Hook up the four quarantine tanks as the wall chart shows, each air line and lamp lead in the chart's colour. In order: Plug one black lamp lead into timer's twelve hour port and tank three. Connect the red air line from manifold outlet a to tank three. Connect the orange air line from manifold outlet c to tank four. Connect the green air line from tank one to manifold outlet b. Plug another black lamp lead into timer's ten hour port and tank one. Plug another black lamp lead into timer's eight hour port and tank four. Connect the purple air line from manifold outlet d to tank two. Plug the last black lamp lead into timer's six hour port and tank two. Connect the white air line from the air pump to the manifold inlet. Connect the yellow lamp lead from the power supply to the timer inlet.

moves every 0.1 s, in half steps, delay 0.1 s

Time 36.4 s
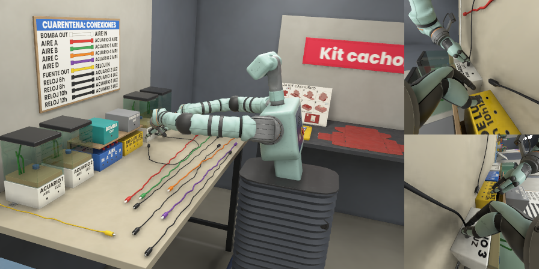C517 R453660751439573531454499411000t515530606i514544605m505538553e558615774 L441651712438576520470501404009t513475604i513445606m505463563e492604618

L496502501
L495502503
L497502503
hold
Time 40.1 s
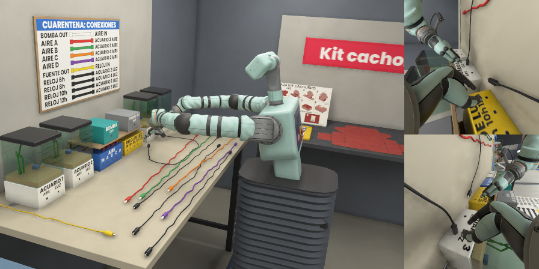C517 R454652752439575524464500407010t512524605i513555606m506537562e559612775 L439652712438576520470501404009t513475604i513445606m505463563e492604618

hold
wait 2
L503490488500498500500
L506484477498494499500e498480485
L509476459499490498500e498462468
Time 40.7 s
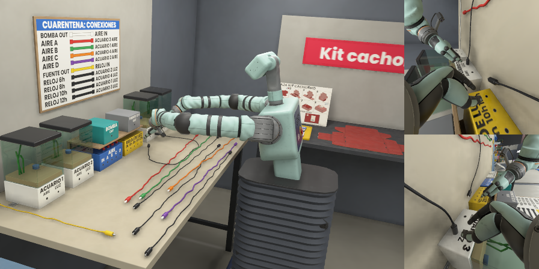C517 R454652752439575524464500407010t512524605i513555606m506537562e559612775 L440651710437576518472500404009t513475604i513445606m505463563e492602616

L512464441500484494500e498456452
L514456423498480491500e500454440
L515454413498476491500e507450429
L514452409499474489500
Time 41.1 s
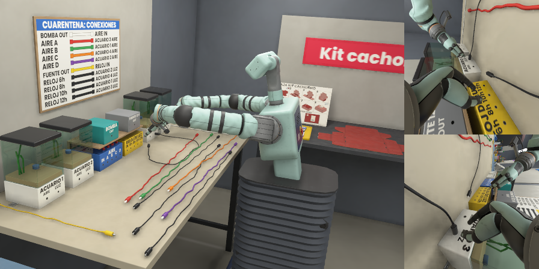C517 R454652751439575524464500407010t512524605i513555606m506537562e559612775 L442643694439579509487501401009t513475604i513445606m505463563e492590602

L515452407499474489500
L517454405499476489500
L515456405499476489500
L514460402499474489500
